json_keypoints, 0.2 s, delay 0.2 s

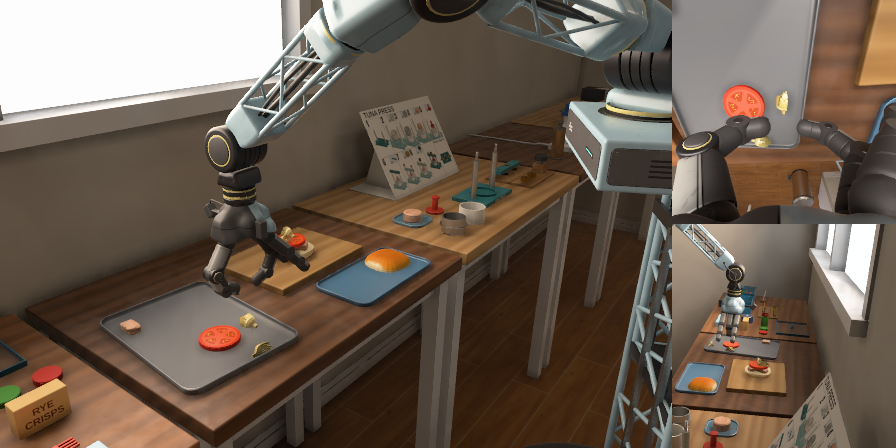R 764 208 84, 0 -1 -100, -52 -85 1, 32, tips 0 -29 158, 30 125 157, 0 26 160, -30 125 157. Base. Camera 379 1153 606, 20 -91 -36, -98 -21 0
{"arm": {"points": [764.3, 208.4, 204.4, 777.2, 229.8, 84.2, 750.4, 185.8, 84.6], "thumb": [0.0, -28.8, 157.7], "index": [30.3, 125.0, 156.6], "middle": [0.0, 26.1, 160.2], "ring": [-30.3, 124.9, 156.7]}, "base": [0.0, 0.0, 0.000]}

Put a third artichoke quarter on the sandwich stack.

{"arm": {"points": [764.5, 216.2, 183.5, 779.1, 238.1, 63.5, 751.0, 194.3, 63.4], "thumb": [0.0, -28.6, 157.8], "index": [30.3, 125.1, 156.4], "middle": [0.0, 26.2, 160.2], "ring": [-30.3, 125.2, 156.7]}, "base": [-0.1, 0.0, 0.000]}
